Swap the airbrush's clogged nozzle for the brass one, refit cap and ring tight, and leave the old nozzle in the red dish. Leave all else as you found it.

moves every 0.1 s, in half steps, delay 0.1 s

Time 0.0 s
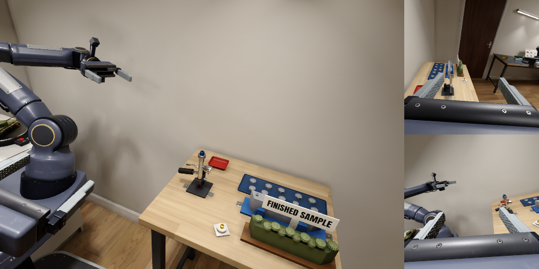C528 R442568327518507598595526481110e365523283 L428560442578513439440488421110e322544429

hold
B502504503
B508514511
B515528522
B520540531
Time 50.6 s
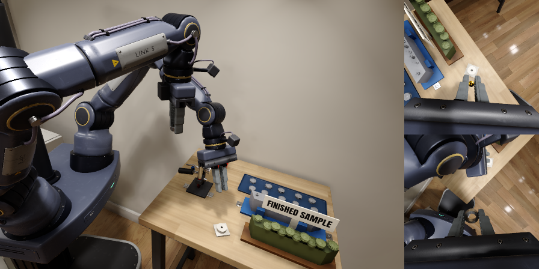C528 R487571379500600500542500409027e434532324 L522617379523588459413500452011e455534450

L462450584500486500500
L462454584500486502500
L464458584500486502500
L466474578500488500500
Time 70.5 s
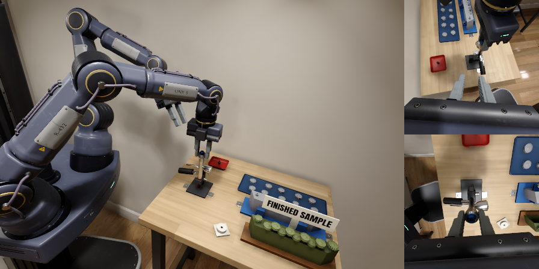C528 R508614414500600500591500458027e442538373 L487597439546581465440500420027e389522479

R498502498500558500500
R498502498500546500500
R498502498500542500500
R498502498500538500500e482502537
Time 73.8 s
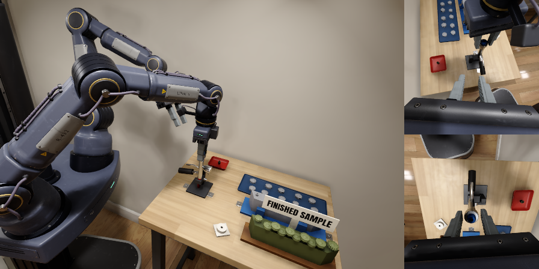C528 R508614413500600500518500598036e445539368 L487597439546581465440500420027e389522479

R498500498500394500500
R498500498500392500500
R496498500500392500500
R498498498500390500500
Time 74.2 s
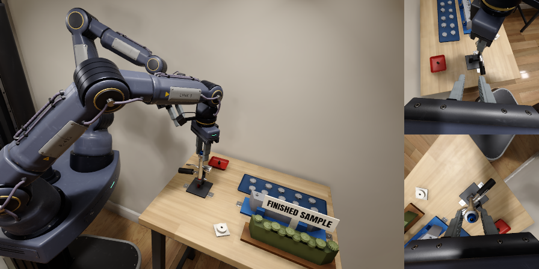C528 R508614413500600500442500581036e448541364 L487597439546581465440500420027e389522479

R498498498500390500500
R498498498500394498500
R498498498500394498500
R496498498500394500500
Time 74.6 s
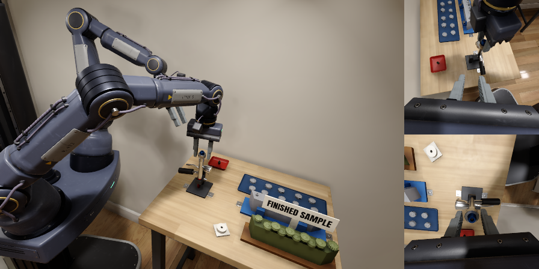C528 R508614413501600500401500513036e451543360 L487597439546581465440500420027e389522479

R498500498498392500500
R498500500500392500500
R498498500500392500500
R498498498500392500500
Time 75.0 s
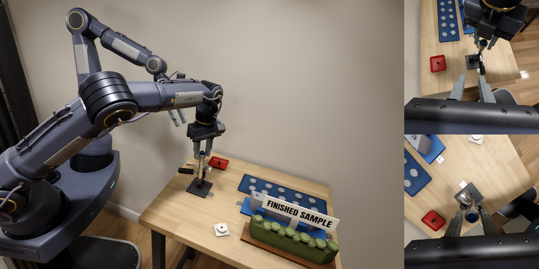C528 R508614414500600500422500438036e454545357 L487597439546581465440500420027e389522479

R498498498500392500500e517518483
R498498498500392500500
R498498498500392500500
R498498498500392498500
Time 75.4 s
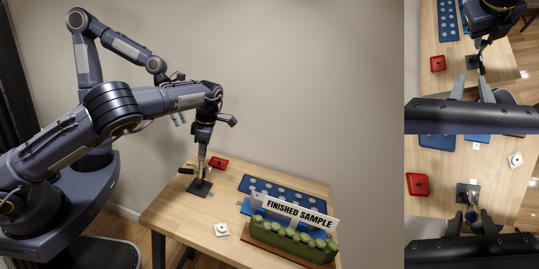C528 R508614413500600500491500400036e457549354 L487597439546581465440500420027e389521479

R496498498500392500500
R496500498500396500500
R498500500500430500500
R498498500500472500500
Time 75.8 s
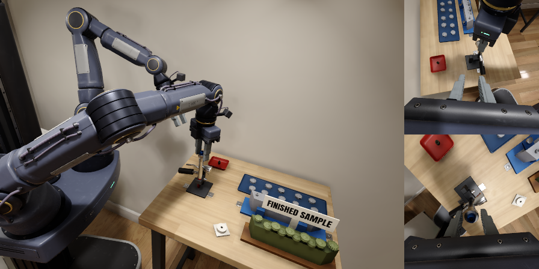C528 R507614413500600500563500422036e459552351 L487597439546581465440500420027e389521479

hold
R498498498500500500464
hold
hold
hold
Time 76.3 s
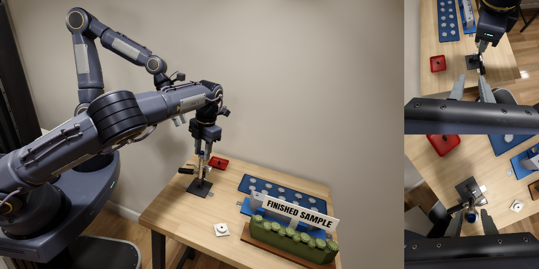C528 R508614413500600500568500427036e460552351 L487597439546581465440500420027e389521479

hold
hold
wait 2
R498500498502546500500
R498500498502590500500
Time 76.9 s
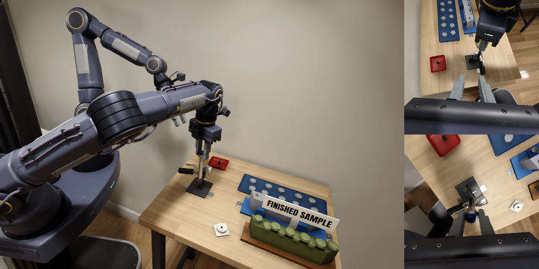C528 R508614413500600500564500423027e460552351 L487597439546581465440500420027e389521479

R496500498500606500500
R496500498500608500500e492490508
R496500500500606500500
R496500500500608500500
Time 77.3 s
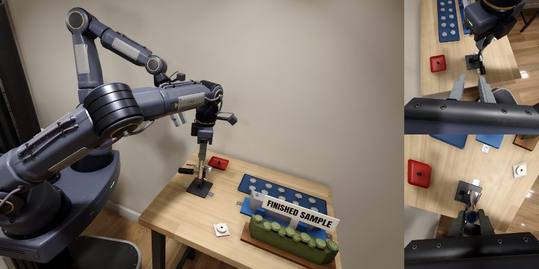C528 R508614413500600500491500400027e458549353 L487597439546581465440500420027e389521479

R496500500500606500500
R496500500500606500500
R498500500500608500500
R498500500500606500500
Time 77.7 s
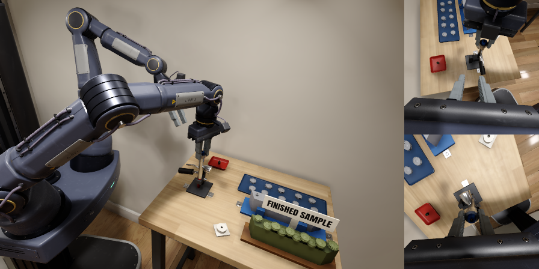C528 R508614413500600500422500438027e455546356 L487597439546581465440500420027e389522479

R498500500500608498500
R498500500500608500500
R498500500502608500500
R498500500500606498500
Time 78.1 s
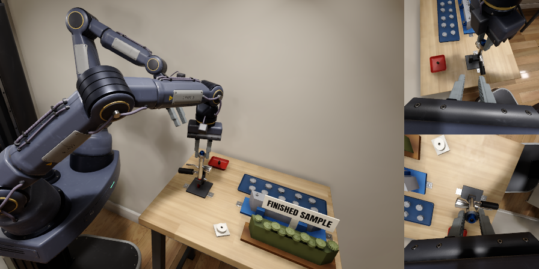C528 R507614413500600500401500514027e452543359 L487597439546581465440500420027e389522479

R498500500500610500500
R498500500500608500500
R498500500500606500500
R498500500500608500500
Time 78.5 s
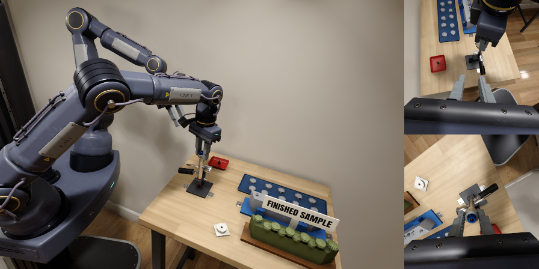C528 R507614413500600500441500581027e449541363 L487597439546581465440500420027e389521479

R498500500500610500500
R498500500500606500500e491496514
R498500500500608500500
R498500498500608500500
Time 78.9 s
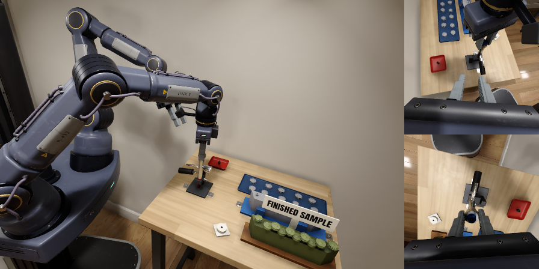C528 R507614413500600500519500598027e446539367 L487597439546581465440500420027e389521479

R498500498500608500500
R498500498500606500500
R498500498500608500500
R498500498500608500500
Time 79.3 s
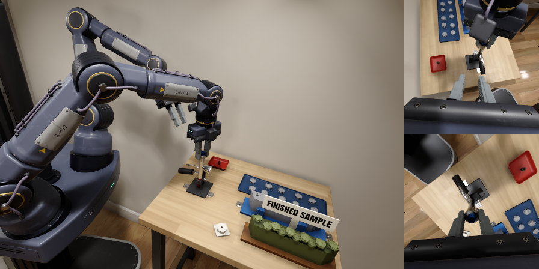C528 R507614413500600500584500554027e443538371 L487597439546581465440500420027e389521479

R498500498500608500500
R498500498500608500500
R498500498500606500500
R498500498500608500500
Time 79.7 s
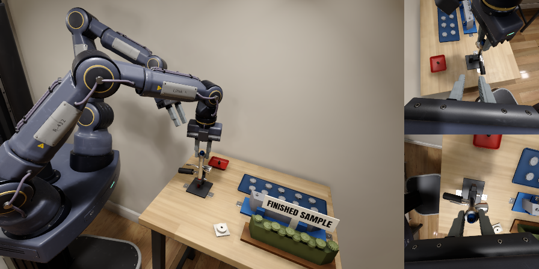C528 R508614413500600500597500477027e440538377 L487597439546581465440500420027e389521479

R498500498500610500500
R498500498500600500500
R498500498500562500500
R498500498500522500500
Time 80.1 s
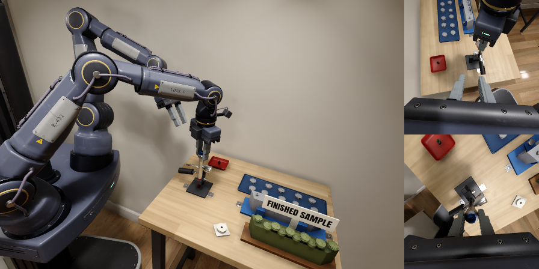C528 R508614413500600500555500417027e438538382 L487597439546581465440500420027e389521479

hold
hold
R498500498500500500510
R498500498500500500509
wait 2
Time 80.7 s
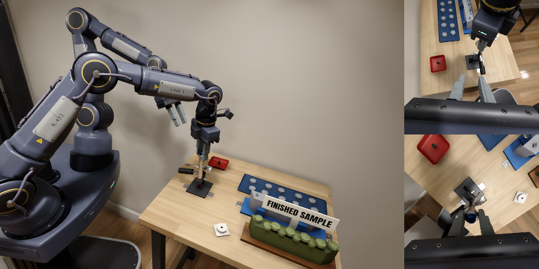C528 R508614413500600500552500414027e437538382 L487597439546581465440500420027e389521479

R496498498500492500500
R496498498500454500500
R498498500500414500500
R498498498500396498500
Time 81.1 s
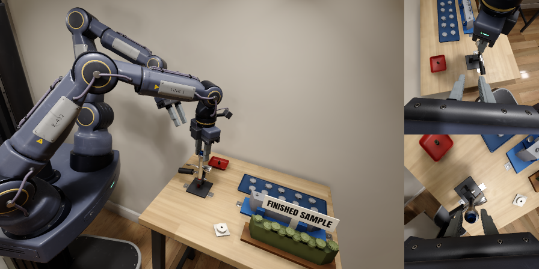C528 R507615413500600500564500423036e438538382 L487597439546581465440500420027e389521479

R498498498500394498500
R498498498500394500500
R498498500500394500500
R498498500500394500500
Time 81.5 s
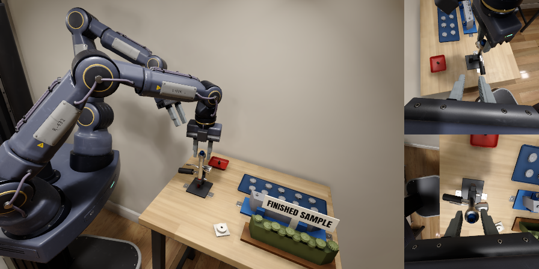C528 R508615413500600500600500492036e440538376 L487597439546581465440500420027e389521479

R498498498500392500500
R498498498500392500500
R498498498500392500500
R498498498500392500500
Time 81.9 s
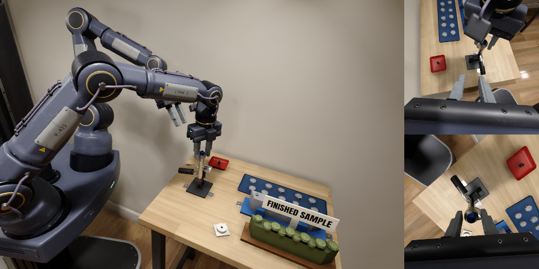C528 R508615413501600500575500566036e443538371 L487597439546581465440500420027e389521479

R498498498500390500500
R496498498500392500500
R496498498500392500500
R498498498500394500500
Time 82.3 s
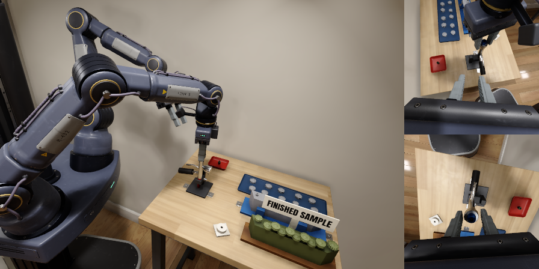C528 R508614413500600500504500600036e446539367 L487597439546581465440500420027e389521479

R498500498500394500500
R498500500500394500500
R498498498500392500500
R498498498500392498500
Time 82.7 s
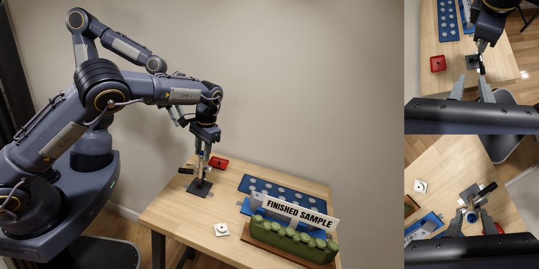C528 R507615414500600500431500572036e449541363 L487597439546581465440500420027e389521479

R498498498500392498500
R498498498500392500500
R498498498500392500500
R498500498500392500500
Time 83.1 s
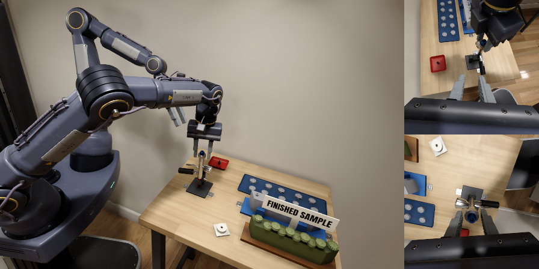C528 R508614413500600500400500500036e452543359 L487597439546581465440500420027e389521479

R496500500500394498500
R498498500500392498500
R498496498500394500500e517520485
R498498498500392500500
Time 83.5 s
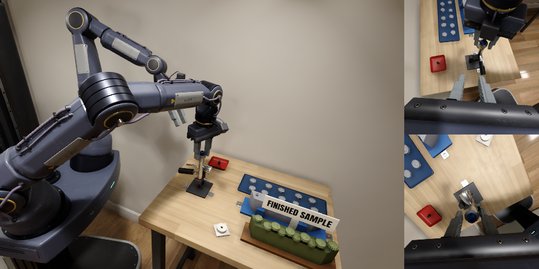C528 R508614413500600500431501428036e455546356 L487597439546581465440500420027e389521479

R498500498500390500500
R496498498500390500500
R498498498500392498500
R498498500500392498500
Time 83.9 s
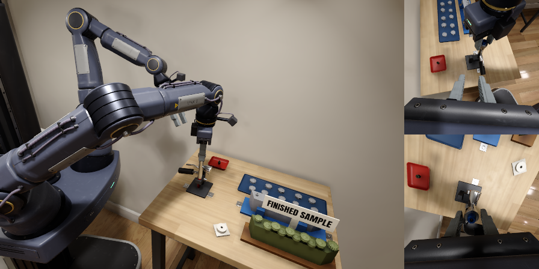C528 R508614413500600500506500400036e458550353 L487597439546581465440500420027e389522479

R498500498500398500500
R498500498500436500500
hold
hold
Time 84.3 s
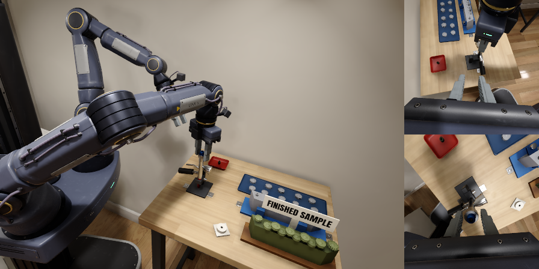C528 R508614413500600500567500425036e460552351 L487597439546581465440500420027e389522479

R498498498500500500464
hold
hold
hold
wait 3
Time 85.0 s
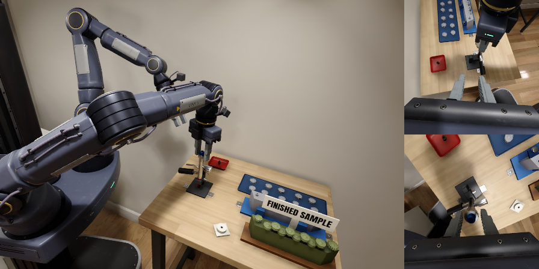C528 R508614413500600500568500426036e460552351 L487597439546581465440500420027e389522479

hold
hold
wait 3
R498498500500546500500
R498500500500590500500
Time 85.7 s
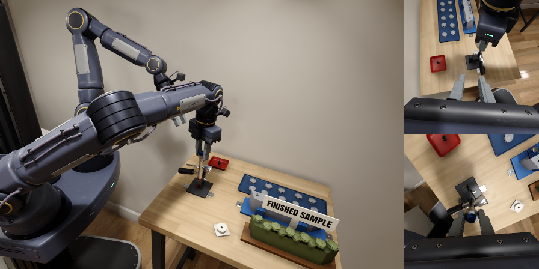C528 R508614413500600500568500426027e460552351 L487597439546581465440500420027e389522479

R498500500500604500500
R498500500500608500500e492490508
R498500500500608500500
R498500500500608500500
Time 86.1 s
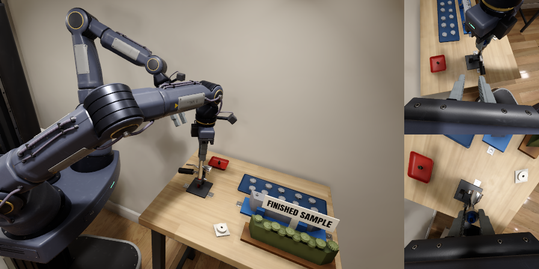C528 R508614413500600500502500400027e458549353 L487597439546581465440500420027e389522479

R498500500500606500500
R498500500500608500500
R498500500500608500500
R498500500500606500500
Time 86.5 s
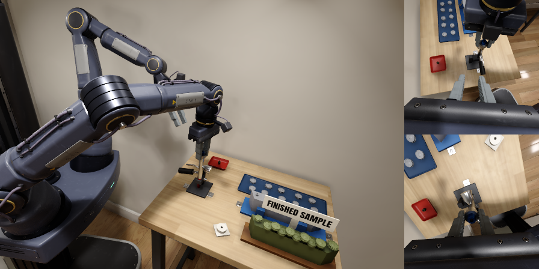C528 R508614413500600500429500430027e455546356 L487597439546581465440500420027e389522479

R498500500500606500500
R498500500500608500500
R498500500500608500500
R498500500500608500500
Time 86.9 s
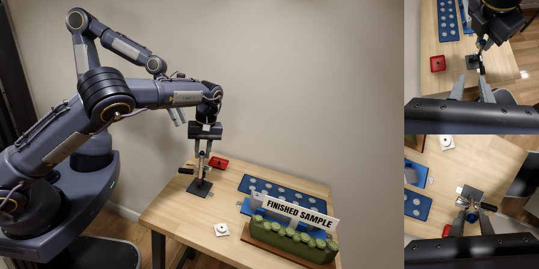C528 R508615413500600500400500503027e452543359 L487597439546581465440500420027e389522479

R498500500500606500500
R498500500500608500500
R498500500500608500500
R498500500500606500500
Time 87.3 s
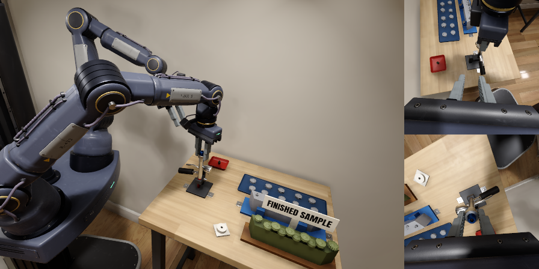C528 R507615413500600500433500575027e449541363 L487597439546581465440500420027e389522479

R498500500500604500500
R498500500500608500500e489496513
R498500500500608500500
R498500500500610500500
